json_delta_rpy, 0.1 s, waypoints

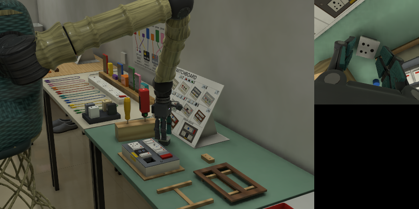R 700 -123 51, 0 0 -100, -86 -51 0, 58. Base. Camera -431 -1472 789, 60 73 -32, 77 -64 -2

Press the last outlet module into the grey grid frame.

{"arm": {"position": {"x": 0.3, "y": -1.3, "z": -9.3}, "rotation": {"roll": -0.3, "pitch": -0.2, "yaw": 0.2}, "grip": 0.31}, "base": {"forward": 0.1, "left": 0.0, "turn_left": 0.0}}
